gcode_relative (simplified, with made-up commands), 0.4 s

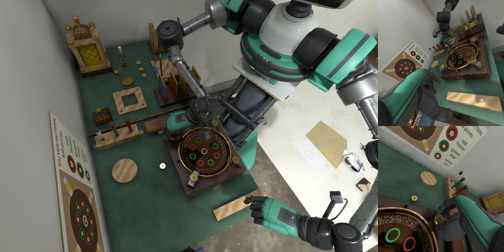R 503 -67 100, -1 -1 -100, 76 -65 0, 20, tips 10 29 124, 24 65 125, 5 64 125, -10 43 56, -22 42 51. L 516 320 178, 5 -18 -98, -24 95 -18, 48, tips 15 -4 125, 15 -89 125, 6 -44 74, -9 -40 66, -21 -39 59. Base. Camera 755 188 805, -40 -31 -86, -71 70 8

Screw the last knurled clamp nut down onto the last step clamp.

T1 G91 G1 X-0.4 Y-0.8 Z-1.1 A-0.1 B0.1 C1.6 S6.1
T1 M100 (thumb) -6.3 -20.1 10.0
T1 M100 (index) 1.3 11.0 4.0
T1 M100 (middle) 0.0 8.3 4.3
T2 G91 G1 X0.0 Y0.0 Z0.0 A0.0 B0.0 C0.0 S47.2
